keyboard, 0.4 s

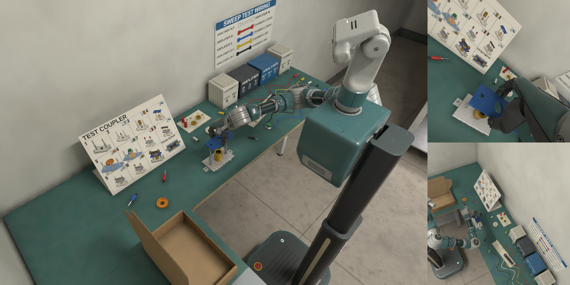R 24 959 931, 0 100 0, -69 0 72, 50, tips 15 14 124, 24 79 126, 6 79 125, -10 43 56, -22 42 51. Base. Camera 1113, 0 72 69, 100 0 0

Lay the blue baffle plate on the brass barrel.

> f2 s1 x15
